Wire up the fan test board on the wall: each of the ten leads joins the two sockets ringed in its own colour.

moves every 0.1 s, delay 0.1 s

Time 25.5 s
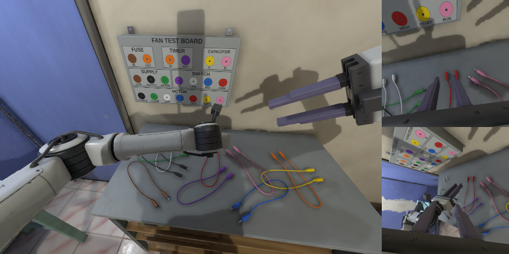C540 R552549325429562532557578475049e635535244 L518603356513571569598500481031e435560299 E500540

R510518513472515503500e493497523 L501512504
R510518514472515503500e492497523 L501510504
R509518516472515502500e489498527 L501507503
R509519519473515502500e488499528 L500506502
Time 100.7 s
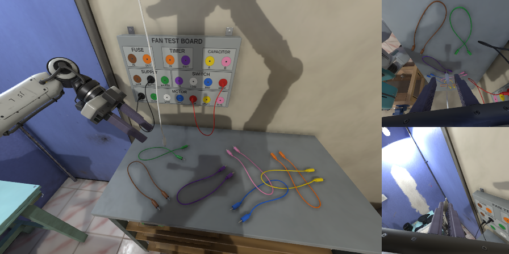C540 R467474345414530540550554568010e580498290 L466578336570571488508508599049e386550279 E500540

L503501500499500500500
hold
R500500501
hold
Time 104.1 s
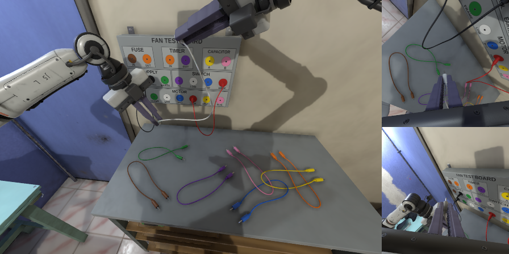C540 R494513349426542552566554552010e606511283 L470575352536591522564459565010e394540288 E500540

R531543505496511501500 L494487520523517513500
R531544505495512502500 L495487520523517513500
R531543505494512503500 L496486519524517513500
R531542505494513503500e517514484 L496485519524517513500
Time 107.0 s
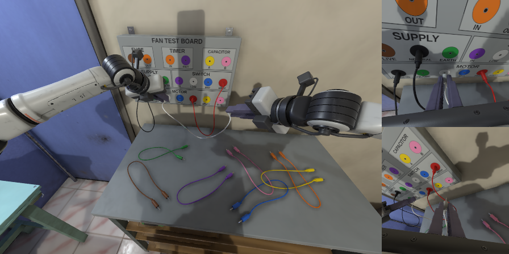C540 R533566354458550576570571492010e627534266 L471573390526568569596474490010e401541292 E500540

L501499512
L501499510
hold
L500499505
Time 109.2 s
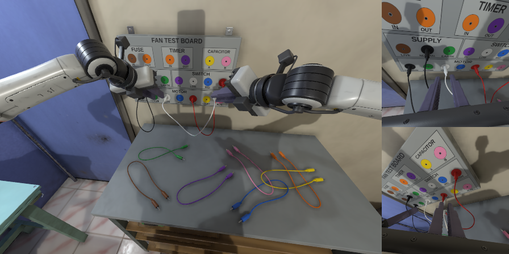C540 R515551363459547578570571494010e610525284 L465561372525567570596474490026e387535282 E500540

R470499532498500501500 L472500476499501500500
R480508529499500501500 L476505486
R488511524 L484505493
R493511519 L493503497
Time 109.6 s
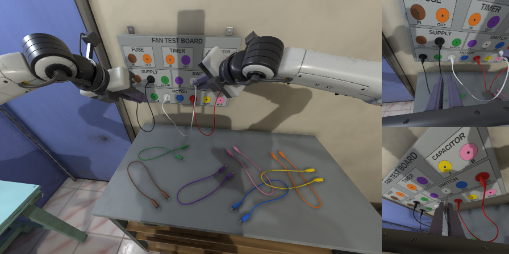C540 R503550376458550576570571492010e598525293 L454560363526567569596474489000e379537273 E500540

R495508513
R497504506
R500501502
Re501497499
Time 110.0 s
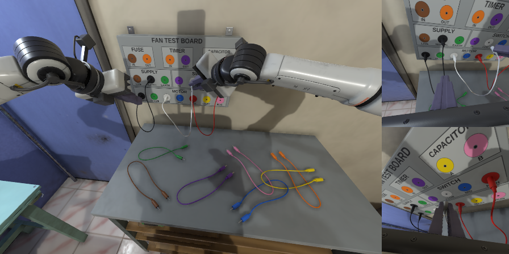C540 R501553381458550576570571492010e595527294 L453561362526568569596474489000e378537272 E500540

hold
hold
hold
hold
R500499502500500499500
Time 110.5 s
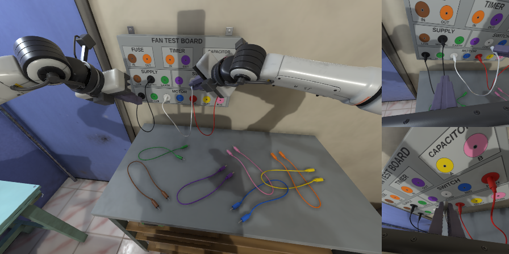C540 R501553381458550576570571492010e595526294 L453561362526568569596474489000e378537273 E500540

R500499505
R500500507
R501500508
R501500508
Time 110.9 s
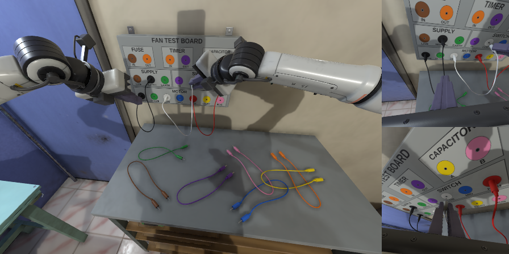C540 R501553383459550576571570492010e594526295 L453561362526568569596474489000e378537273 E500540

R502500509
R501500509500501500500
R502500511
R502500511501501500500
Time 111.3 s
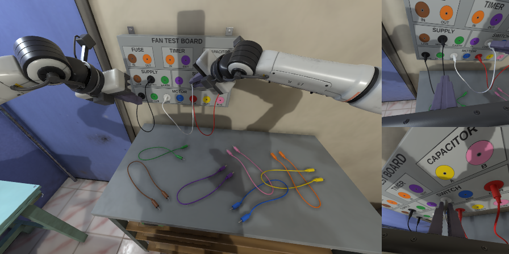C540 R501553386459550576571570492010e593526295 L453561362526568569596474489000e378537273 E500540

R502500512
R502500510
R502500509
R501500503
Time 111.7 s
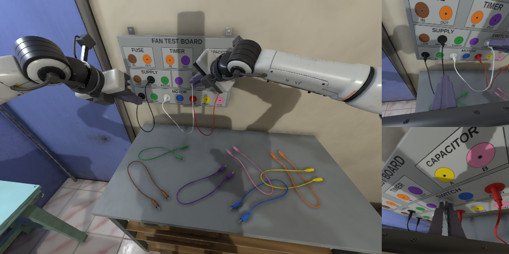C540 R501553388458551575571570492010e592526296 L453561363526568569596474489000e378537273 E500540

R501500498501501500500
R500500497
R500500497
hold
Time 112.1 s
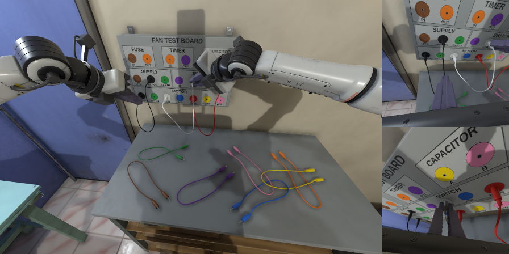C540 R502553387459550577570570492010e592527295 L453561362526568569596474489000e378537272 E500540

hold
R500500497499499500515
hold
hold
hold
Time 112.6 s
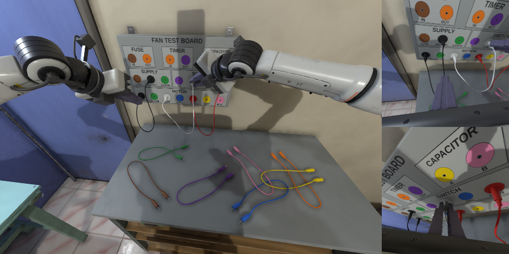C540 R502553387458550576570571492010e593527295 L453561362526568569596474489000e378537272 E500540

hold
hold
R502498497 L501501500499500499540
R504494491e508494495 L503501498497499498540
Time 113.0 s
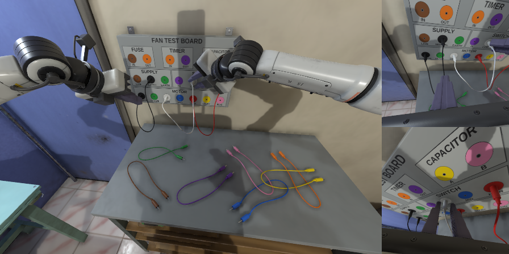C540 R502553386458550576571570492025e593526295 L453561362526568569596474490000e378537273 E500540

R508489482e513491492 L506502495495497497540
R512485473e519491488 L509502493492495496540
R515483463500501500500e523490484 L512504492489493495540
R519482454499502499500e527490480 L515505490486491494528
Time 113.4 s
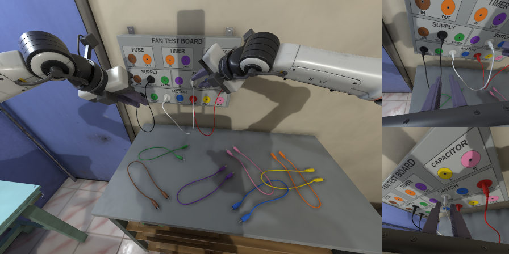C540 R507547374459550576570571492025e601522290 L457562360526574562594467500040e381536276 E500540

R527491454497505497506e526490479 L518505487484490492500
R539509462495510495500e522493480 L520505485483490491500
R547525473492514493500e517497484 L520506485482489491500
R550533482491517491500e511499490 L521506485481489491500
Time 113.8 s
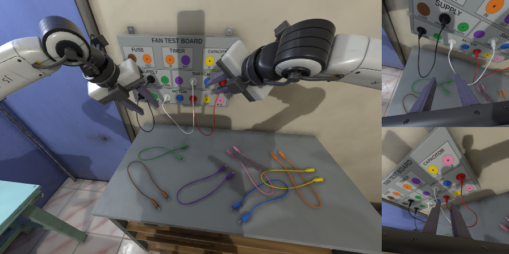C540 R523549357473557577573565478025e612519281 L466564354528585546587458525049e388534283 E500540

R551537486491518490500e509501493 L521505485481489491500
R552537486491518491500e507503494 L521505485481489491500
R552536485490518491500e505505496 L522505485481488491500
R551536485490518491500e504505497 L523505484481488490500
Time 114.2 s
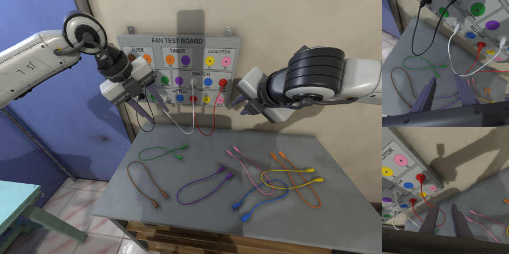C540 R545565351502569572571550450031e615521278 L475567347534591525574458552049e396534289 E500540

R551536485491518491500e502505498 L522504484482489490500
R551535484491518490500 L522504485482489491500
R550535484491518490500 L523503485481489491500
R550534484491518491500 L523503485481489490500
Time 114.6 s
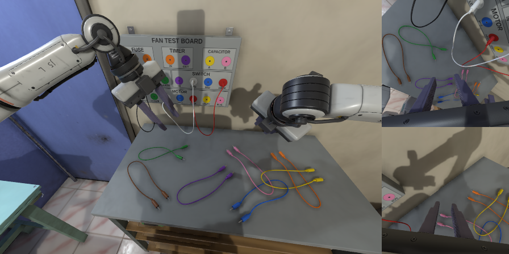C540 R568580344530575558560533427031e617525277 L485569340545589506558466575049e401536292 E500540

R550534483491518491500 L522503486481489490500
R549533482492518491500e501509500 L522502486482489490500
R549532483492518491500e500509501 L522502486483489491500
R548532483491517491500e502511500 L520502487483490492500
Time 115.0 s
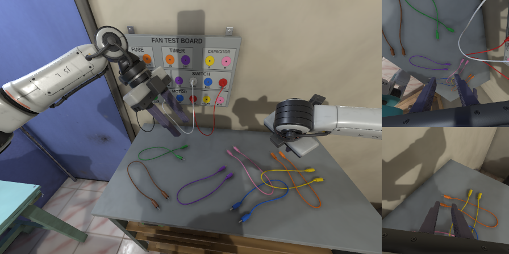C540 R590595337554576537540515410031e618529276 L495570334558581491539482590049e403541293 E500540

R544530483492516492500 L518501490485491492500
R538526485493514493500 L515501492488493494500
R529520489495511494500 L511501493491495495500
R520514492497508496500 L508500495494496496500
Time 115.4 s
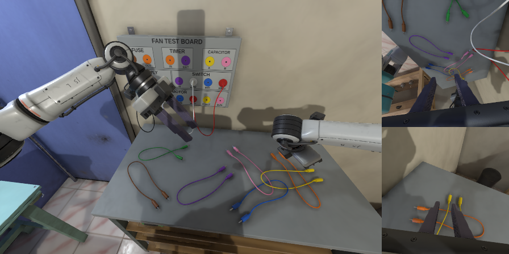C540 R607607331567572516521502402031e618535277 L502571330567572483528497596049e404546293 E500540

R511507495498504498500 L504500497497498498500
R505502498
L500500500499500500500
hold
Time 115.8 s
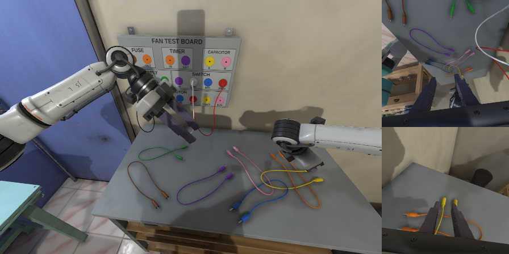C540 R610609329569571512517500401031e618536277 L503570329568571482526500597049e404547293 E500540

hold
hold
R505507502500501500500
R511515503500502500500
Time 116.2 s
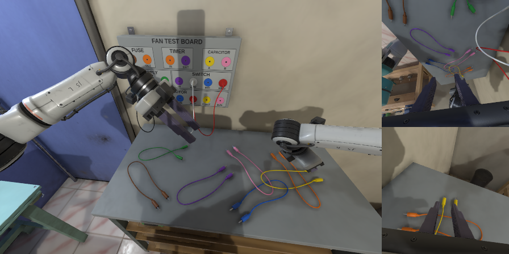C540 R611610330569571511516500401031e619536277 L503570329568571482526500597049e404547293 E500540

R516521504500503500500
R518524504500503500500
R516521503
R512515502
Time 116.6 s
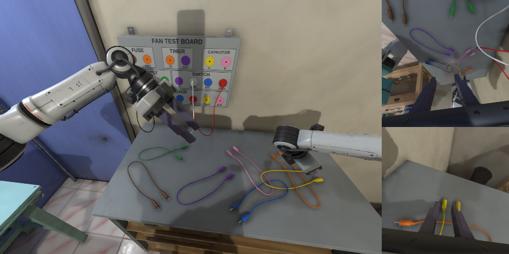C540 R618620331570571508513499401031e619540276 L503570329568571482526500597049e404547293 E500540

R506508501
R502503500
hold
R500500500500500500468
hold
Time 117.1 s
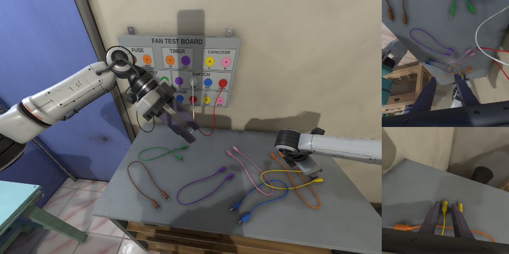C540 R620622332570571509513500401032e619541276 L503570329568571482526500597049e404547293 E500540

hold
hold
hold
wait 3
R500492500e500493501
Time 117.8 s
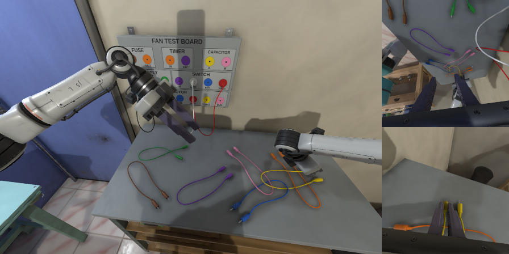C540 R620622332570571509513500401011e619541276 L503570329568571482526500597049e404547293 E500540

R499482500
R497469500
R494460500500499502500
R484454500500495505500
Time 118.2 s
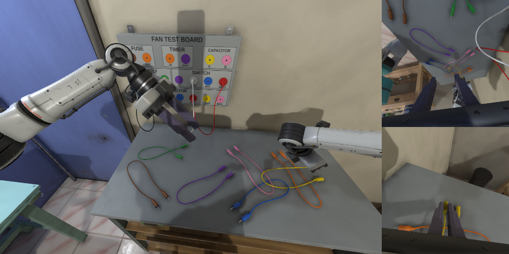C540 R619611332569572509513500401011e621534274 L503569329568571482526500597049e404546293 E500540

R473450500501491507500
R464452501502489509500
R459455501502487511500e503480492
R458456501503485511500
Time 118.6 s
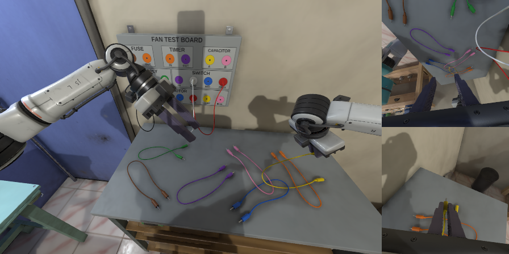C540 R606590332558579520528505404011e624526269 L503569329568571482526500597049e404546293 E500540

R457457501505485510500
R457458502507484509500
R457456503508483508500
R457456502509483508500
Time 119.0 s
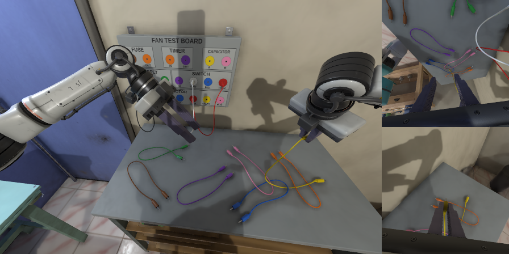C540 R587571332539583540549518415011e625521266 L503570329568571482526500597049e404546293 E500540

R458456502511484507500
R458456503512483507500e499486494
R458455503513483506500
R459456502513483506500
